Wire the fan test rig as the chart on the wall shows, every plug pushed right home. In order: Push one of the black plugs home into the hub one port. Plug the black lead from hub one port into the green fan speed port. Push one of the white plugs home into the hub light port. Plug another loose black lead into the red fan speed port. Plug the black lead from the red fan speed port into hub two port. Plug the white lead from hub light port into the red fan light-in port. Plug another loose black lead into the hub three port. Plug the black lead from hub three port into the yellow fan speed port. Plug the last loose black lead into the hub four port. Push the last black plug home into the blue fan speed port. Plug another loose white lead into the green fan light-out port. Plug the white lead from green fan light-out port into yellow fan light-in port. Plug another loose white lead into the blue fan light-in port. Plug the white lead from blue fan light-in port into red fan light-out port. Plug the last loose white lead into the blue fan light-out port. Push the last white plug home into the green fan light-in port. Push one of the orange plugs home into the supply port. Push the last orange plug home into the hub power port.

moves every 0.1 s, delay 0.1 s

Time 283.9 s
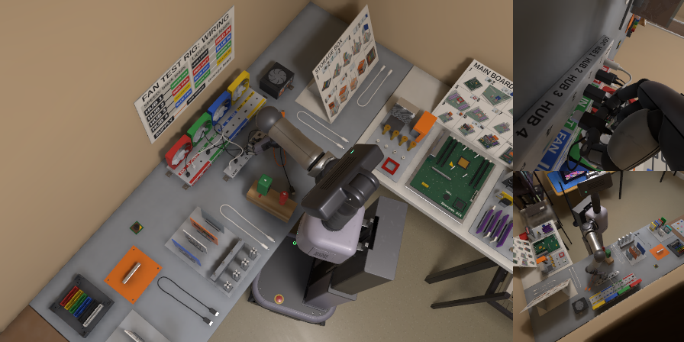C569 R508901438430551550440496420004t514528591i515552592m506539551r491537546e524811419

hold
Rt502519489i504482488r500500501
hold
hold
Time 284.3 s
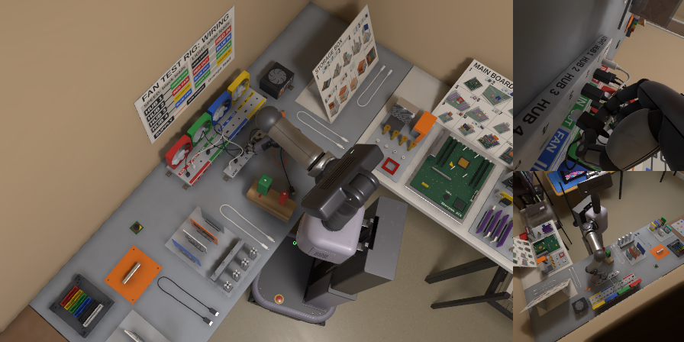C569 R508900438430551550440496420005t516526592i515550592m506538552r491537546e524811419

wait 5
R500501499501499502500
R500503499502498504500
R500504499502498504500
R500504499
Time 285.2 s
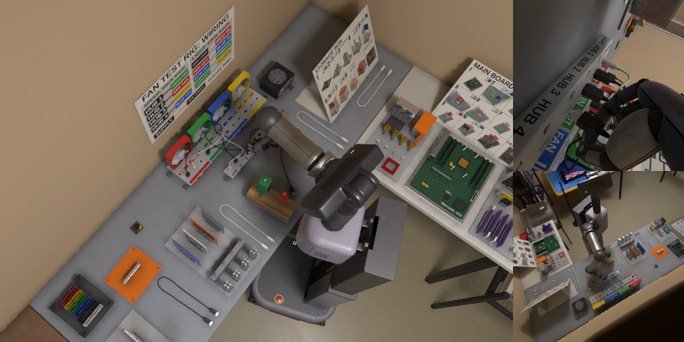C569 R508901438429549550440495420005t516526592i515550592m506538552r491537546e524812419

hold
R499502499
hold
R499502499
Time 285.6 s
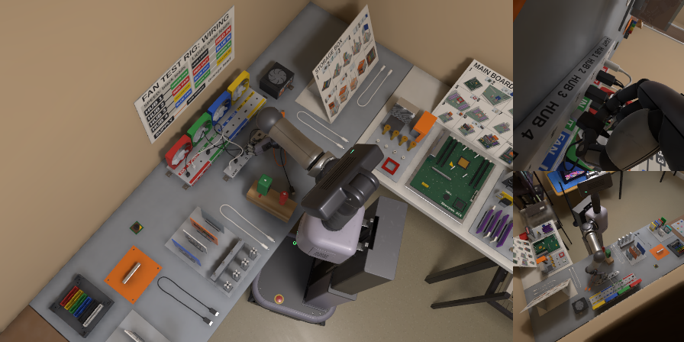C569 R508902438427547550441495419005t516526592i515550592m506538552r491537546e525814419

hold
R500501499
R500502499t502521487i505480486m500499501
Rt502524484i505478483
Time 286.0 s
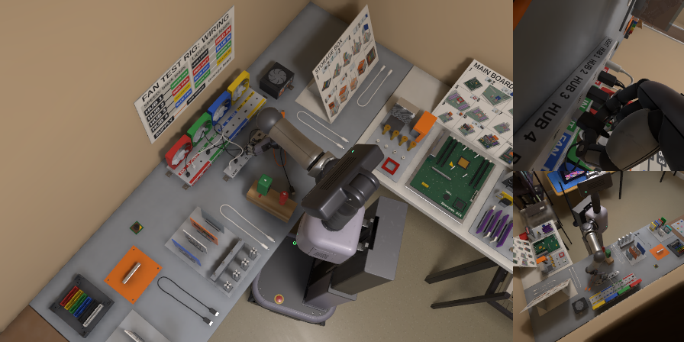C569 R508902438427547550441495419005t516526592i515550592m506538552r491537546e525814419

R500502499t503527481i506475480
Rt504529477i507473476
Rt505531474i508472473
Rt505533470i508470469
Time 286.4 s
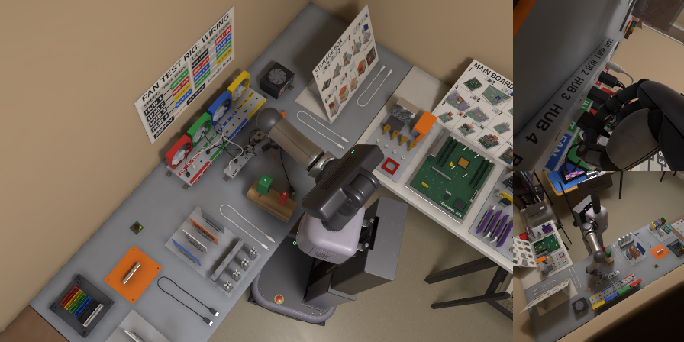C569 R508903438427547550441495419004t515527592i515550592m506537553r491537546e525815420

Ri509470469
R500501499
Rt506530472i509468468
hold
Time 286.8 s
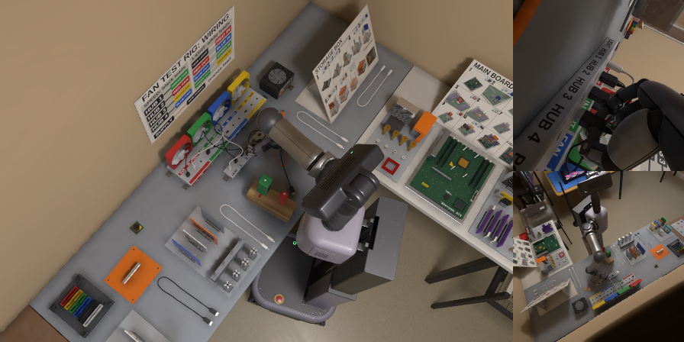C569 R508903438427547550441495419003t514530591i515553592m506537553r491537546e525815420

hold
R499500498499500501500
R498501497498500502500
hold
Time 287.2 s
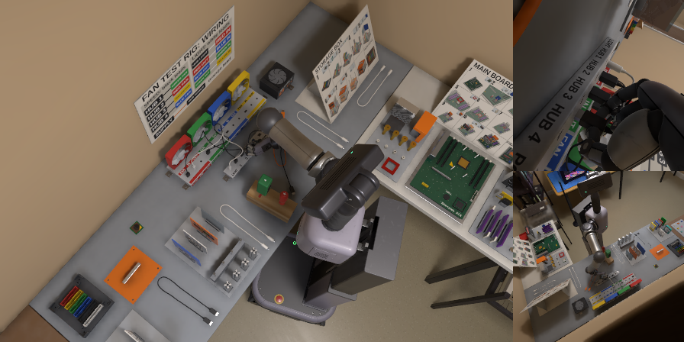C569 R508903438427547550441495419003t514530591i515554592m506537553r491537546e525815420

R498501497498500501500
R498503498498498501500
R498504498497497502500
R499506499497503502500
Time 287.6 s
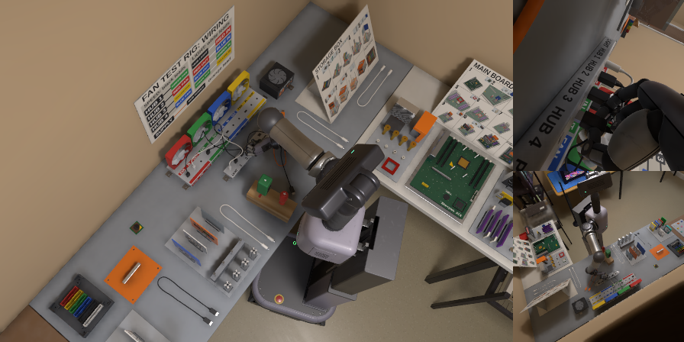C569 R508903438426547548442492419003t512530590i515554592m506537553r491537546e525815420

R499506499497510502500
R499506499497504501500t508528475i509466467
R499505499498494501500
R498505500498493501500
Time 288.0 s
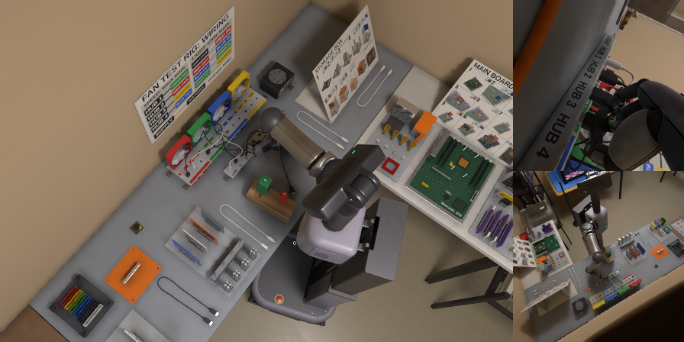C569 R508904438427547550439488422002t510531590i515555592m506537553r491537546e527817421

R498504499499497500500t510527475i509466469
R499503498499501500500
hold
hold
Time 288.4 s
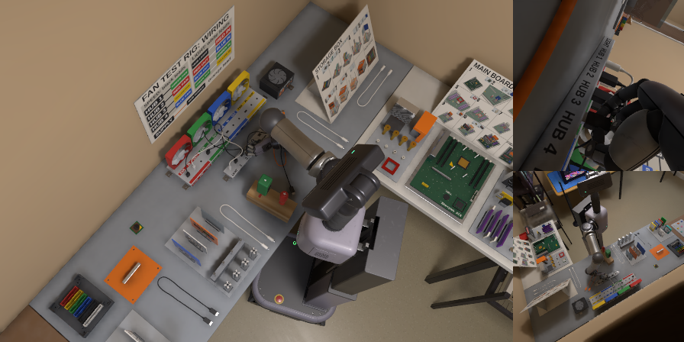C569 R508905438424546546442486420001t510532589i514555592m506537553r491537546e527818421

R499503498500497499500
R499503498500493499500
R500504499500490499500
R500504499500491500500
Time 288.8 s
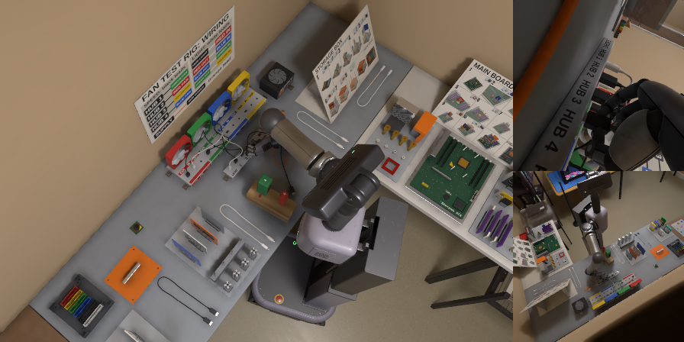C569 R508905438423546543445486417001t510532588i514555592m506537553r491537546e527819421

R500504498500499500500
R500504497500507499500
R500504497500514499500
R500504497499516499500
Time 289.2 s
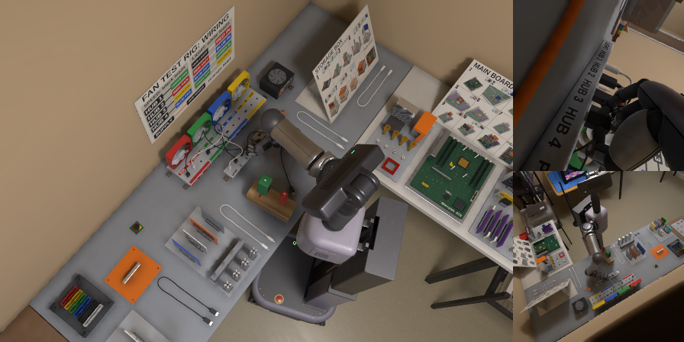C569 R508905439423546544445486417001t510533588i514555592m506537553r491537546e527819421

R500503497499514500500
R500502497500509500500
R499502498500499500500
R499502498500491499500
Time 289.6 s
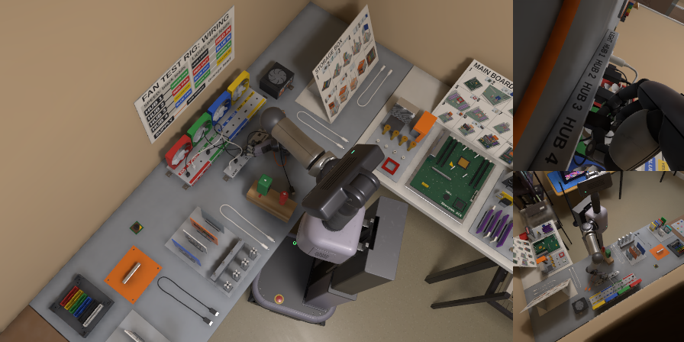C569 R508905439429546554434486426001t510533589i514555592m506537553r491537546e527818422

R499502498500490499500
R500502498
hold
hold
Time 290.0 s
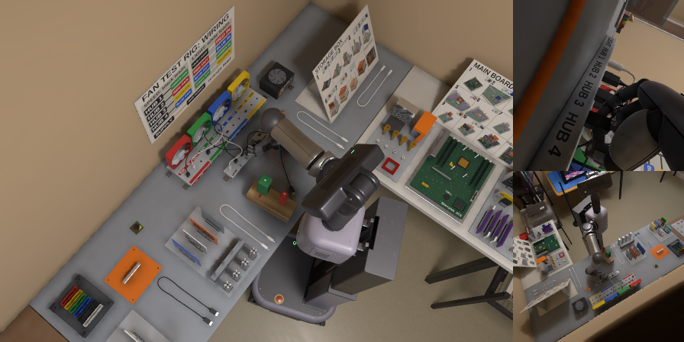C569 R508905439425547547441486421001t510533588i514555592m506537553r491537546e527819422

hold
R500501498t509524479i508468473m500500501r500499501
R500500499t507514491i505477486m500499504r500499504
Rt505497501i501494497m500500505r501497506
R500499499500499499500t504490503i500501499m500498507r500499505
R500497499498499494500t505490503i500503499m500500506r500499505
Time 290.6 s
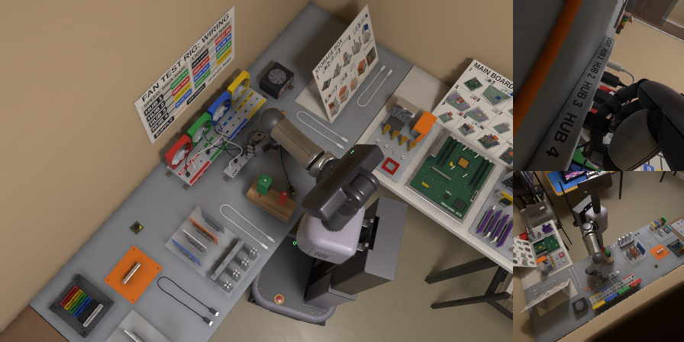C569 R508905438425547547441486420003t512529589i515553592m506537557r492534551e527819422

R499493499496499488500t503492501i500504500r500500504
R498489498494499483500t501498500
R498488498494499481500t499501499
R497489498494499480500i499502500
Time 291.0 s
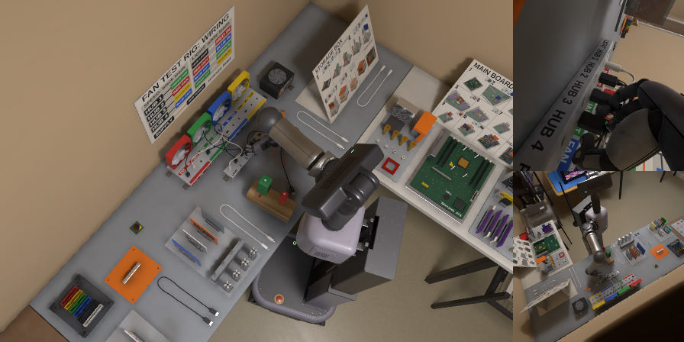C569 R508904438430557544441489420013t515521591i515556591m506537562r492534555e525814419

R497491498494499480500
R497492499494500480500
R498493499494500481500i500499500
R499494500496500486500m499500501
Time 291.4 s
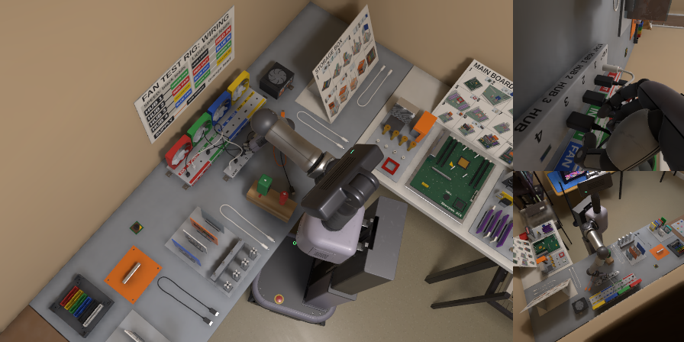C569 R507902438446576537440497420012t514523591i514558591m506537562r492534556e520805413

hold
hold
Rt500504500i500496500
hold
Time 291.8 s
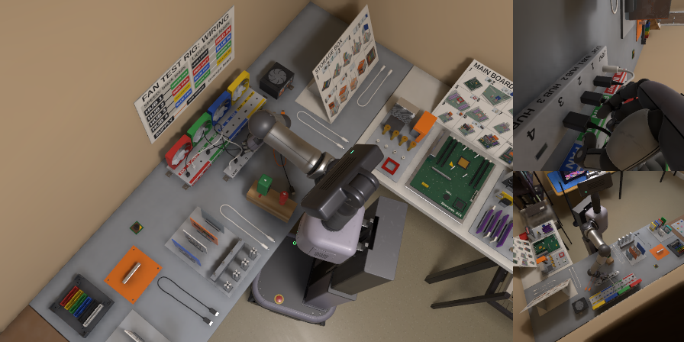C569 R507901438454582534440500420011t514523591i514557591m505537563r492534556e518802409

Ri500495500
Rt500502500i500495500
Rt500502500i500495500
Ri500495500
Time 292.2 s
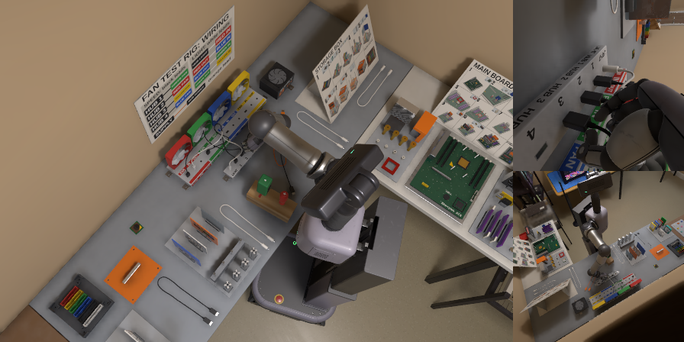C569 R507901438454582535440500420005t514527591i515551592m505537563r492534556e518802409

Rt500502500i500496500
Rt500502500
Rt500503500
Rt500500499i500498499
Rt501503498i501495498m500500499r500500499
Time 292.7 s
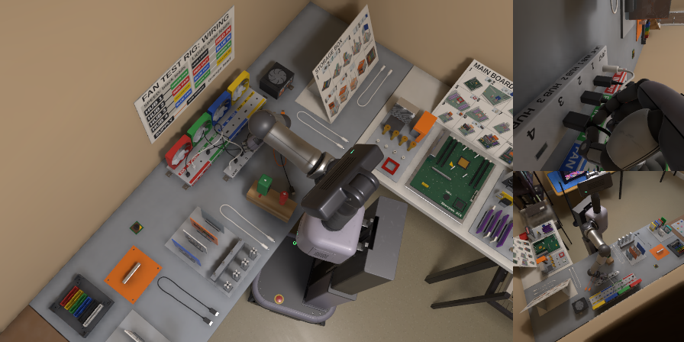C569 R507901438454582535440500420000t514530591i515548592m505536562r492534556e518802409

Rt500501499i500499499m501500500r500499500
R500500499t501504499i501497498m500500499r500500499
R501502499499500501500t501507498i501494497m500500497r500500497
R501504499t501508497i501493497
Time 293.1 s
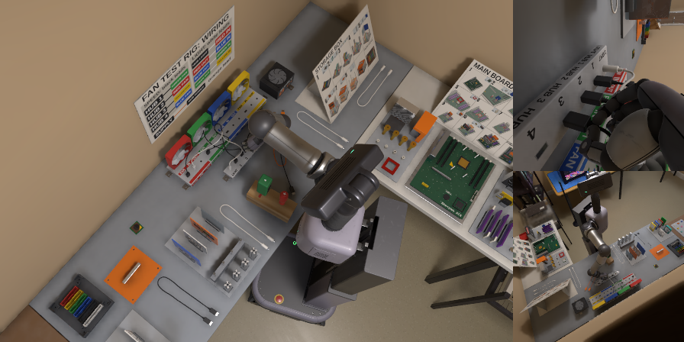C569 R507901438454582534440500420000t515531590i516546591m505536562r492534555e518802409

R501506499498500501500m500500497
R501508499498500501500m500500497r500500498
R501509499498500501500t501506498i501494497r500500498
R501511500498500501500t501505498m500500497r500500498
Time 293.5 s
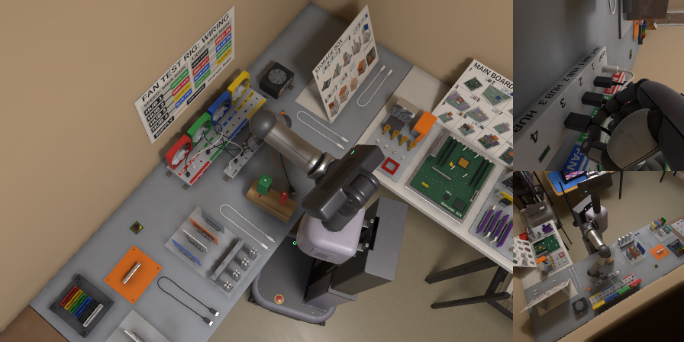C569 R507901438452581533440497420000t514531590i516546591m505537558r492534552e518803411

R501513500r500500498
R501514500498500500500t501507497i501493497m500500498r500500498
R502514499m500500498r500501498
hold
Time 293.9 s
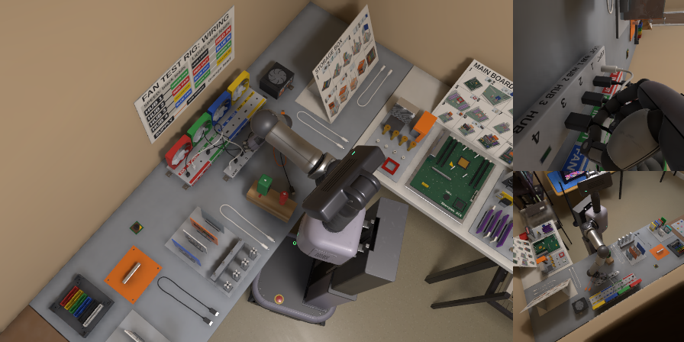C569 R507902438450581532440494420000t514531589i516546590m505537555r492534549e519804412

R501510499502500497500t501504499i500496499m500500501r500500501
R501505499504500495500t501499501i500502501m500498503r500499504
R500500499t501495502i499506502m500500506r500500506
R500496499503500497500t501494502i499507502r500499505
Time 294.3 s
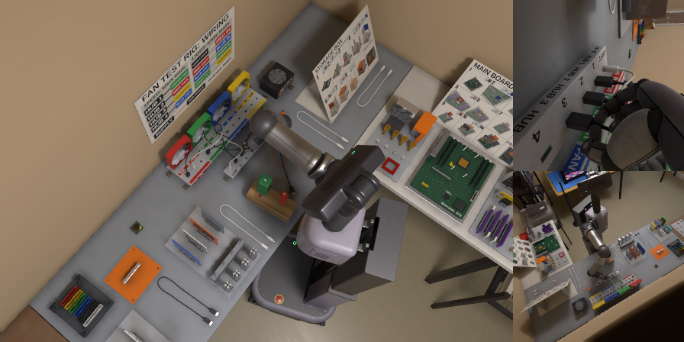C569 R507902438453582533440497420000t514531588i516547589m505536556r492534551e519804411

R500495499t501493502i499508503m500501504r500500504
Rt501494502i499506502m500500504
Rt500498501i500501501m500501505r500500501
Ri500499500m500501505
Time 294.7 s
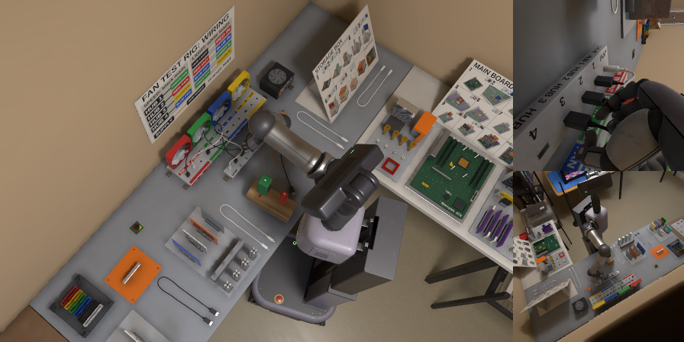C569 R508901438454582534440500420009t515524591i515555592m505536561r492534556e518802410

Rt500501500
hold
hold
R505491495
R510481491499501499500t500499500i500501500m499500500
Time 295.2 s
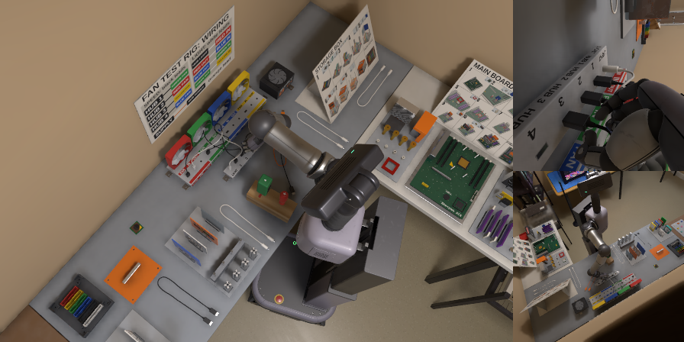C569 R508901438454582534440500420008t515525591i515554592m505537565r492534556e518802409

R515468488495504493500m500500499
R519462485490507487500t499497500i499503500m500500498
R521463484485511482500
R522470483482513478500m500500498
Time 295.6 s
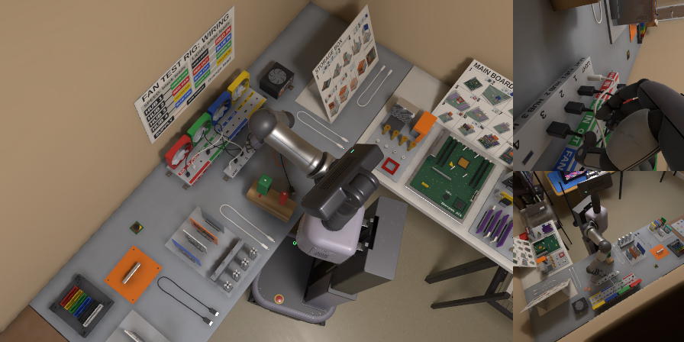C569 R513891434463588530436500423011t514523591i514556592m505537564r492534556e517793406

R526479480479514477500
R532487477478515477500
R538493473476515478500
R543497470475515479500
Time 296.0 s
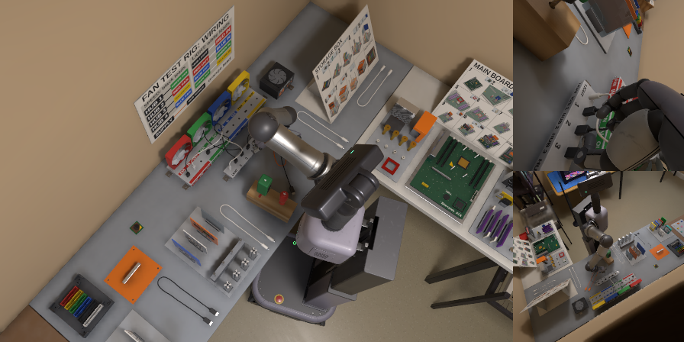C569 R522885426490599511424499435012t514522591i514557592m505537562r492534556e517785399

R545499468474515480500
R546502468473515480500
R544508468473515482500
R542517469472514483500
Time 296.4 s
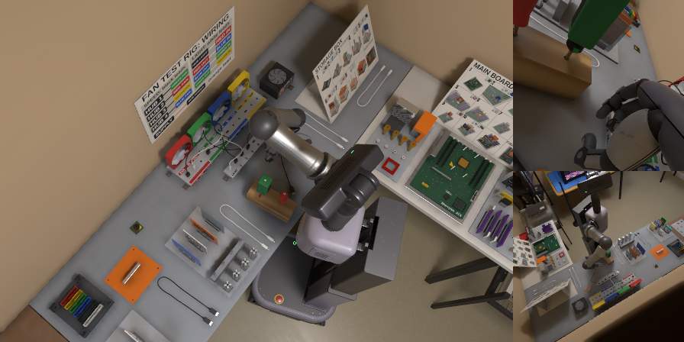C569 R538885414511597480414499449012t514522591i514557592m505537562r492534556e518787402

R535528471474513486500
R528536476477511488500
R519536481483509491500
R512531486488507494500
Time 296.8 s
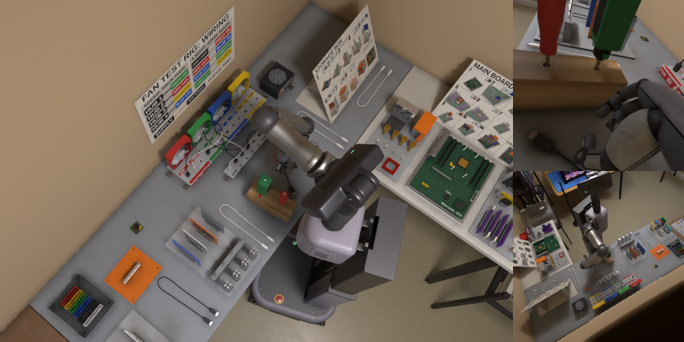C569 R549894404520584450407500463012t514522591i514557592m505537562r492534556e520800412

R506520491493504497500
R503510495
hold
hold
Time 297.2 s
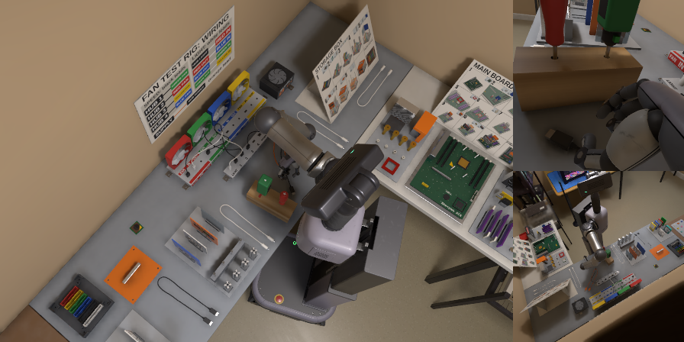C569 R551900401520579442405500467012t514522591i514557592m505537562r492534556e523810417

hold
R502506496
R505513491
R507521486
R508526483501501500500
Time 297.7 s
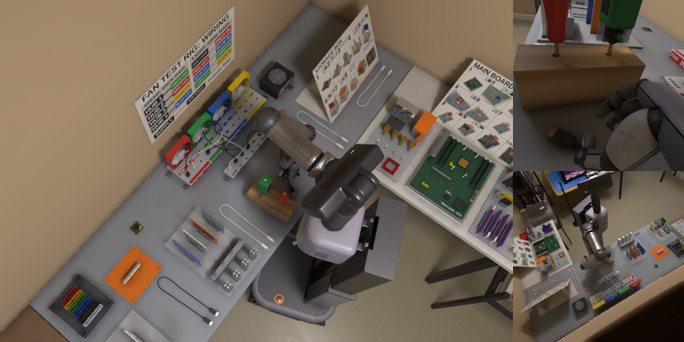C569 R552902400520579442406500467012t514522591i514557592m505537562r492534556e523811418

R508525484
R506522487
R504517491
R502512494
